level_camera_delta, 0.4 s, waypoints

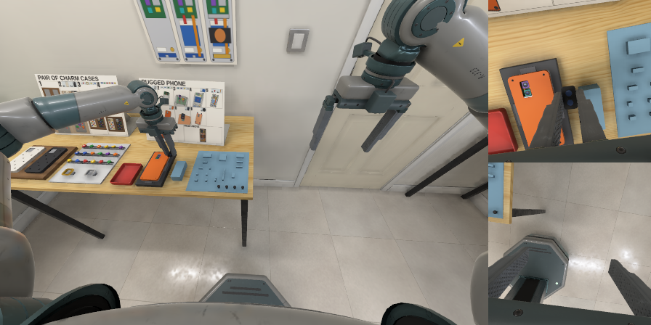R 255 293 321, 0 100 0, 100 0 -5, 128. L -322 502 505, 0 100 0, 100 0 -9, 22. Base. Camera 1381, 0 75 66, 100 0 0

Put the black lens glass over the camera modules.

R500500500 L424522520501496500499 B500500500
